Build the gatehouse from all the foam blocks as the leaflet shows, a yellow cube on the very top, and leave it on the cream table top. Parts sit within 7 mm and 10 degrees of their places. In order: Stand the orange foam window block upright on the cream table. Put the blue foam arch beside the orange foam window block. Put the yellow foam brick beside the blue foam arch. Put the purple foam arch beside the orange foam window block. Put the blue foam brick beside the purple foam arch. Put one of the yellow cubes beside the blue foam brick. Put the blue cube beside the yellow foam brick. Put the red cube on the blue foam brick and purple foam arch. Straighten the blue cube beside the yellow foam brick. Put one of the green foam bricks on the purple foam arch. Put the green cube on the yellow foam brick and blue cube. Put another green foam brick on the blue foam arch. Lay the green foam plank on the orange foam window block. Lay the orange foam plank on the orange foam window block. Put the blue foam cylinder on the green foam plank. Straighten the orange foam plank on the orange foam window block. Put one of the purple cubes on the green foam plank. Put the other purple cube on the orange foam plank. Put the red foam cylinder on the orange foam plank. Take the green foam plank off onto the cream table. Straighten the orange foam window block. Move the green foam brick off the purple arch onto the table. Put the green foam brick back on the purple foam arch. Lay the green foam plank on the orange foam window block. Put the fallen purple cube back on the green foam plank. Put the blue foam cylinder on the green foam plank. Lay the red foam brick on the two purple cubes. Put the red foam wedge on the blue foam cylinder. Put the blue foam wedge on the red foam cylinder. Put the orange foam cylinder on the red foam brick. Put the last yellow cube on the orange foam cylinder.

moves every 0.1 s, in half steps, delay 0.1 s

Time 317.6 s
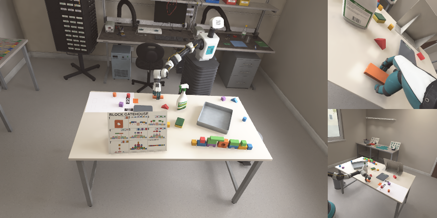C539 R516810675499600499507499400051t515514624i523580625m506580625r490541566l478539559e552761770

hold
Rt500505500i500495500m500495500
hold
Ri500495500m500495500
Rt500505500i500495500m500495500
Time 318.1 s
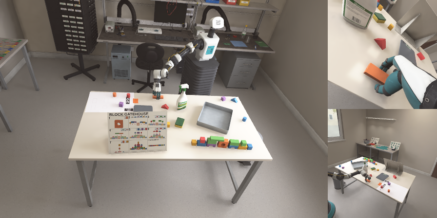C539 R516810675499600500507500400046t515515624i524576626m506575625r490541566l478539559e552761770

Ri500495500m500495500
Rt500501500i500494500m500495500
Rt500499500i500494500m500495500
Ri500494500m500495500
Ri500494500m500495500
